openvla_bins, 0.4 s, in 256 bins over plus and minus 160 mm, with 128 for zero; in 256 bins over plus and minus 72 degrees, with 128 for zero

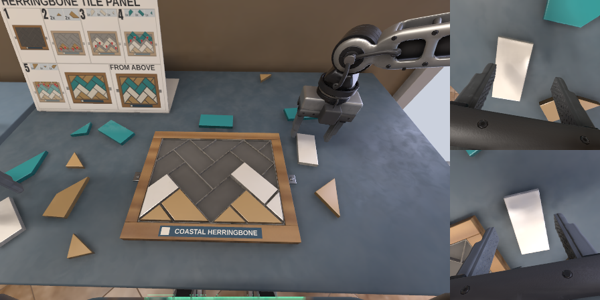R 218 -41 479, 0 60 80, 98 15 -11, 72. L -457 99 367, -1 60 80, 69 -58 44, 71. Base. Head 0 53. Camera 405, 0 -61 -80

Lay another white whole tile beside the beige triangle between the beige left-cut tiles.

128 128 128 128 128 128 167 118 136 127 127 127 126 165 128 128 128 128 128
